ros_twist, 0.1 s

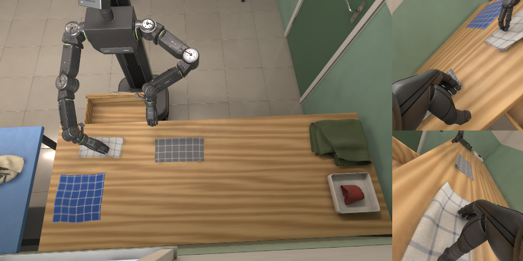R 672 -118 799, -1 0 -100, 31 95 0, 81, tips 13 -11 103, 18 89 104, 3 90 105, -10 90 102, -23 87 86. L 546 195 871, 0 0 -100, -100 5 0, 44, tips 13 -11 104, 18 -68 105, 3 -67 105, -10 -68 102, -23 -69 92. Base. Camera 1181 428 2217, -38 2 -92, 5 100 0

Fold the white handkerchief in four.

right_twist: {linear: {x: 0.000, y: 0.000, z: -0.016}, angular: {x: 0.00, y: 0.00, z: 0.00}}
right_gripper: {position: 0.081}
right_thumb: {thumb_x: 0.000, thumb_y: 0.000, thumb_z: 0.000}
right_index: {index_x: 0.000, index_y: 0.000, index_z: 0.000}
right_middle: {middle_x: 0.000, middle_y: 0.000, middle_z: 0.000}
right_ring: {ring_x: 0.000, ring_y: 0.000, ring_z: 0.000}
right_little: {little_x: 0.000, little_y: 0.000, little_z: 0.000}
left_twist: {linear: {x: 0.000, y: 0.000, z: 0.000}, angular: {x: 0.00, y: 0.00, z: 0.00}}
left_gripper: {position: 0.044}
left_thumb: {thumb_x: 0.000, thumb_y: 0.000, thumb_z: 0.000}
left_index: {index_x: 0.000, index_y: 0.000, index_z: 0.000}
left_middle: {middle_x: 0.000, middle_y: 0.000, middle_z: 0.000}
left_ring: {ring_x: 0.000, ring_y: 0.000, ring_z: 0.000}
left_little: {little_x: 0.000, little_y: 0.000, little_z: 0.000}
cmd_vel: {linear: {x: 0.000, y: 0.000}, angular: {z: 0.00}}
